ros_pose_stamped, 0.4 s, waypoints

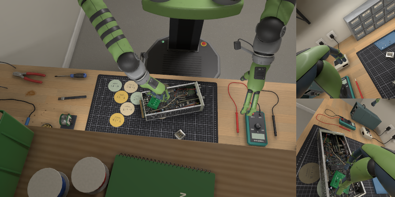R 670 -138 85, -1 -4 -100, 35 93 -4, 34, tips 15 5 146, 15 74 144, 6 34 80. L 706 195 234, 0 0 -100, -100 0 0, 118, tips 15 27 141, 23 -110 144, 6 -110 144. Camera 1134 -72 1027, -43 -9 -90, -11 99 -5
right_pose: {position: {x: 0.6698, y: -0.1383, z: 0.0846}, orientation: {x: -0.180, y: -0.984, z: 0.021, w: 0.002}}
right_gripper: {position: 0.0339}
right_thumb: {thumb_x: 0.0154, thumb_y: 0.0054, thumb_z: 0.1458}
right_index: {index_x: 0.0152, index_y: 0.0745, index_z: 0.1440}
right_middle: {middle_x: 0.0061, middle_y: 0.0341, middle_z: 0.0802}
left_pose: {position: {x: 0.7065, y: 0.1954, z: 0.2343}, orientation: {x: 0.707, y: -0.707, z: -0.001, w: 0.001}}
left_gripper: {position: 0.1181}
left_thumb: {thumb_x: 0.0151, thumb_y: 0.0275, thumb_z: 0.1409}
left_index: {index_x: 0.0232, index_y: -0.1102, index_z: 0.1438}
left_middle: {middle_x: 0.0061, middle_y: -0.1103, middle_z: 0.1437}

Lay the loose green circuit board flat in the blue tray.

right_pose: {position: {x: 0.6685, y: -0.1388, z: 0.0495}, orientation: {x: -0.175, y: -0.984, z: 0.017, w: 0.002}}
right_gripper: {position: 0.0323}
right_thumb: {thumb_x: 0.0147, thumb_y: 0.0074, thumb_z: 0.1466}
right_index: {index_x: 0.0152, index_y: 0.0744, index_z: 0.1441}
right_middle: {middle_x: 0.0062, middle_y: 0.0332, middle_z: 0.0812}
left_pose: {position: {x: 0.7063, y: 0.1954, z: 0.2345}, orientation: {x: 0.707, y: -0.707, z: 0.000, w: 0.000}}
